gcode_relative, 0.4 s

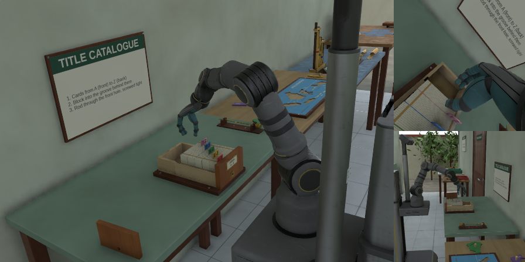R 503 -111 163, -7 1 -100, 100 2 -7, 35, tips 13 15 105, 18 63 105, 4 63 105. Base. Camera -227 832 677, 55 -74 -39, -82 -57 -7

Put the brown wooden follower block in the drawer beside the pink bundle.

G91 G1 X-11.8 Y67.2 Z12.4 A2.0 B-3.9 C15.1 S30.6
M100 (thumb) 0.2 -1.1 -0.2
M100 (index) 0.0 -1.0 0.0
M100 (middle) 0.0 -1.1 -0.5
